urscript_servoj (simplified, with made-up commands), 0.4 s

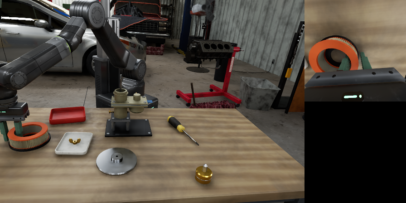R joints 79 57 54 0 69 -36, 125 -654 18, 0 0 -100, -68 -73 0, 31. Torso joints 385. Base. Camera 863 -846 439, -56 73 -39, 77 63 7
servoj([1.3724, 0.9987, 0.9451, 0.0031, 1.1966, -0.6219])
rq_move(184)
set_torso([0.385])
set_base([0.000, 0.000, 0.0000])

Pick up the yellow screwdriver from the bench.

servoj([1.3653, 0.9056, 0.8962, 0.0029, 1.3374, -0.6144])
